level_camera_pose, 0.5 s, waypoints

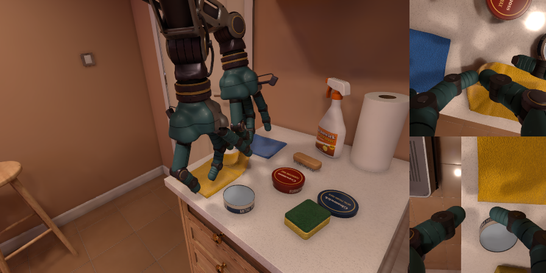R -35 374 507, 1 100 0, 71 -1 71, 40, tips 0 -36 232, 37 164 207, 0 32 235, -37 164 206. L 119 342 678, 13 98 -17, -48 -8 -87, 0, tips 0 17 233, 37 -124 232, 0 -11 234, -37 -125 232. Camera 451, -4 43 90, 100 9 0
R491594377501600500571499571040t500500500i500500500m500500500r500500500 L530586419513598483452492413000t500500500i500500500m500500500r500500500

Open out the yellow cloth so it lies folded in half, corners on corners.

R491593377501600500571499571040r500499500 L530585419513598483452492413001t500484493i500499500m500521490
